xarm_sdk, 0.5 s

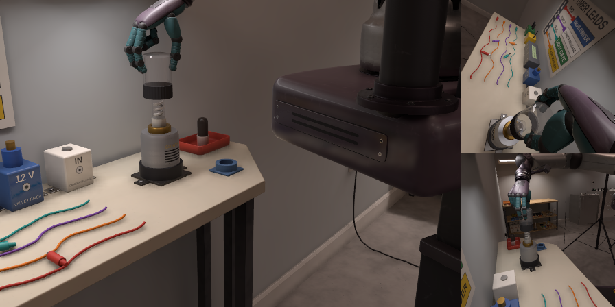R 575 143 236, 0 0 -100, 6 100 0, 48, tips 16 15 124, 23 78 125, 6 78 125, -10 43 56, -22 42 51. Camera -376 526 386, 82 -48 -31, -50 -86 0
arm.set_servo_cartesian([575.2, 143.1, 236.5, -179.9, -0.1, 176.3])
arm.set_gripper_position(423)
arm.move_thumb(15.8, 15.4, 124.3)
arm.move_index(23.4, 78.4, 125.2)
arm.move_middle(5.6, 78.0, 125.1)
arm.move_ring(-10.1, 43.3, 55.9)
arm.move_little(-21.8, 41.6, 51.2)

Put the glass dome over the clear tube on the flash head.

arm.set_servo_cartesian([577.2, 143.7, 188.8, -180.1, -0.1, 230.2])
arm.set_gripper_position(293)
arm.move_thumb(19.2, 57.5, 109.9)
arm.move_index(21.9, 54.9, 120.1)
arm.move_middle(5.5, 57.3, 118.8)
arm.move_ring(-10.4, 42.7, 56.0)
arm.move_little(-21.2, 41.1, 51.6)
